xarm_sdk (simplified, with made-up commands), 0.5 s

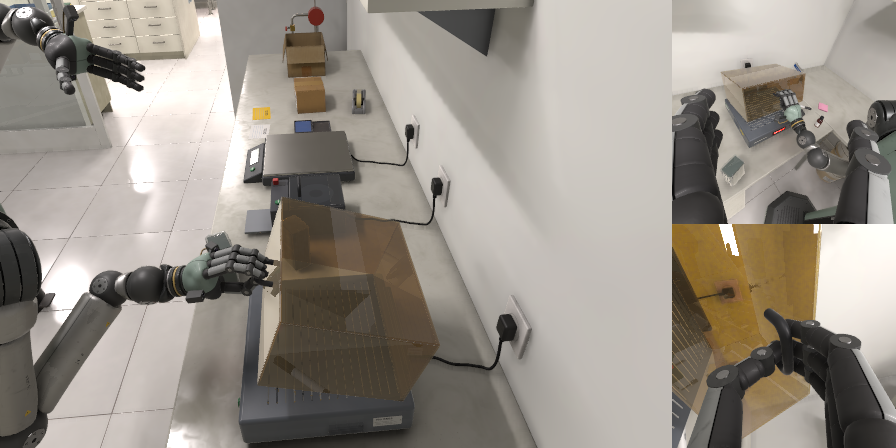R 424 -388 285, 61 -77 19, -14 13 98, 0, tips 0 -7 142, 23 6 145, 0 8 146, -23 10 147. L 409 11 567, 9 -94 -32, -98 -15 15, 126, tips 0 76 145, 23 -74 147, 0 -74 147, -23 -74 147. Camera 40 -938 878, 59 54 -60, 66 -75 -2
right.set_servo_cartesian([424.2, -387.9, 284.9, 78.9, -1.7, 38.8])
right.set_gripper_position(0)
right.move_thumb(0.0, -7.0, 142.4)
right.move_index(23.0, 6.1, 144.9)
right.move_middle(0.0, 7.9, 145.7)
right.move_ring(-23.0, 10.4, 146.9)
left.set_servo_cartesian([409.4, 10.5, 566.7, 155.4, -69.2, -58.3])
left.set_gripper_position(850)
left.move_thumb(0.0, 75.8, 144.9)
left.move_index(23.0, -74.1, 146.5)
left.move_middle(0.0, -74.1, 146.5)
left.move_ring(-23.0, -74.1, 146.5)

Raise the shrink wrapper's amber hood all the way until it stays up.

right.set_servo_cartesian([483.1, -446.2, 371.8, 88.2, -0.6, 35.7])
right.move_thumb(0.0, 14.9, 129.9)
right.move_index(23.0, -3.6, 141.4)
right.move_middle(0.0, -6.9, 138.8)
right.move_ring(-23.0, -7.4, 137.9)
left.set_servo_cartesian([409.0, 11.7, 566.7, 155.6, -69.3, -58.5])
